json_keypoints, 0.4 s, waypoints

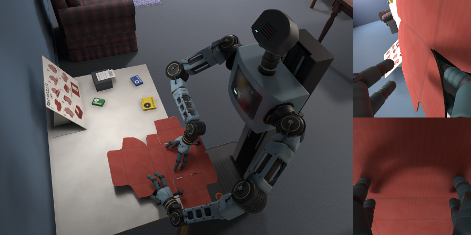R 403 -3 660, 41 -1 -91, 2 100 0, 112, tips 18 -67 131, 19 66 131, -19 66 131, -19 -66 131. L 548 104 695, 27 -93 -24, 22 30 -93, 51, tips 19 34 131, 19 -33 131, -19 -33 131, -19 35 131. Base. Camera 679 622 1839, -25 -57 -79, -94 34 5
{"right": {"points": [353.2, -1.8, 769.7, 401.2, -68.4, 660.1, 404.1, 63.3, 660.5], "thumb": [17.7, -66.8, 131.0], "index": [18.6, 66.2, 130.9], "middle": [-18.6, 65.8, 131.2], "ring": [-18.6, -65.8, 131.2]}, "left": {"points": [515.6, 215.9, 723.6, 555.9, 114.4, 662.4, 540.0, 93.2, 728.1], "thumb": [18.6, 34.2, 131.0], "index": [18.6, -32.8, 130.8], "middle": [-18.6, -32.8, 130.8], "ring": [-18.6, 34.5, 131.0]}, "base": [0.0, 0.0, 0.000]}

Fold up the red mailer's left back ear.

{"right": {"points": [352.2, -2.4, 764.3, 400.5, -69.2, 655.0, 402.9, 62.5, 655.0], "thumb": [18.5, -66.0, 131.5], "index": [18.6, 65.7, 131.2], "middle": [-18.6, 65.7, 131.2], "ring": [-18.6, -65.7, 131.2]}, "left": {"points": [517.0, 219.2, 730.3, 550.0, 110.8, 677.9, 528.2, 95.4, 741.9], "thumb": [18.5, 32.7, 130.9], "index": [18.6, -33.1, 130.8], "middle": [-18.6, -33.1, 130.8], "ring": [-18.6, 30.4, 131.1]}}
